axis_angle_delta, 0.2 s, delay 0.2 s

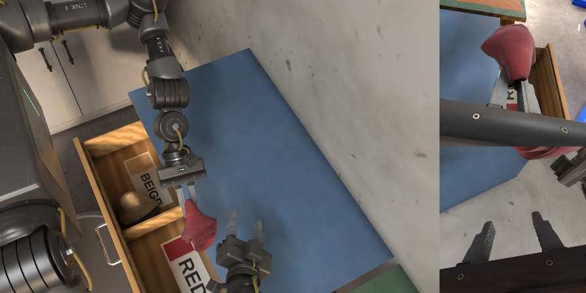R 461 -266 1003, 47 82 -31, -68 57 47, 55. L 367 -170 940, -12 -80 -58, -99 13 1, 14. Base. Camera 242 -523 1926, 23 43 -87, 91 -42 4

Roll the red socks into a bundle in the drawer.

right position: 0.0 0.0 0.0; rotation: 0.49 0.87 -0.04 0.2
left position: -5.3 -6.5 -6.7; rotation: 0.57 -0.09 0.82 8.8; gripper: 0.7
base: 0.0 0.0 0.0
